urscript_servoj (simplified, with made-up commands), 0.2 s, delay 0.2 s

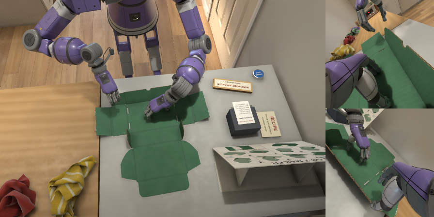R joints 39 59 -37 142 30 -75 46, 374 -165 95, 1 0 -100, 96 29 1, 52, tips 15 14 124, 21 80 125, 4 80 125, -12 81 122. L joints 55 20 -37 91 62 -79 -49, 464 23 16, 1 -1 -100, -7 100 -1, 75, tips 16 0 124, 21 -91 125, 5 -90 124, -12 -92 122. Torso joints 445. Base. Camera 963 -50 1030, -45 9 -89, 21 98 -1
right: servoj([0.6744, 1.0331, -0.6462, 2.4812, 0.5180, -1.3165, 0.8025])
right: rq_move(117)
right: set_thumb([0.015, 0.014, 0.124])
right: set_index([0.021, 0.080, 0.125])
right: set_middle([0.004, 0.080, 0.125])
right: set_ring([-0.012, 0.081, 0.122])
left: servoj([0.9549, 0.3527, -0.6440, 1.5918, 1.0839, -1.3775, -0.8621])
left: rq_move(55)
left: set_thumb([0.016, 0.000, 0.124])
left: set_index([0.021, -0.091, 0.125])
left: set_middle([0.005, -0.090, 0.124])
left: set_ring([-0.012, -0.092, 0.122])
set_torso([0.445])
set_base([0.000, 0.000, 0.0000])

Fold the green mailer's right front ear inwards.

right: servoj([0.5445, 0.9718, -0.7059, 2.3160, 0.3055, -1.1230, 0.8014])
right: rq_move(127)
right: set_thumb([0.015, 0.017, 0.124])
right: set_index([0.021, 0.079, 0.125])
right: set_middle([0.004, 0.080, 0.126])
right: set_ring([-0.012, 0.078, 0.122])
left: servoj([0.9425, 0.3478, -0.6524, 1.5542, 1.0735, -1.3564, -0.8881])
left: rq_move(61)
left: set_thumb([0.015, -0.004, 0.125])
left: set_middle([0.004, -0.091, 0.126])
set_torso([0.444])
set_base([0.000, 0.000, 0.0001])
